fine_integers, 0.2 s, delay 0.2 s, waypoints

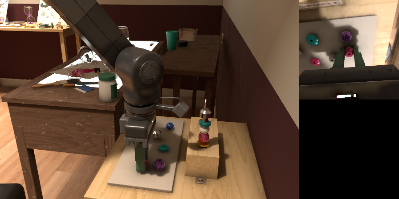R 434 151 824, 0 0 -100, -23 -97 0, 22. Camera 435 -389 1204, 3 92 -38, 100 -3 0
43390,15075,82378,31205,-3566,26,2220

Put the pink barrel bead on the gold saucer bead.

43554,15200,83110,31196,-3569,-6,1022
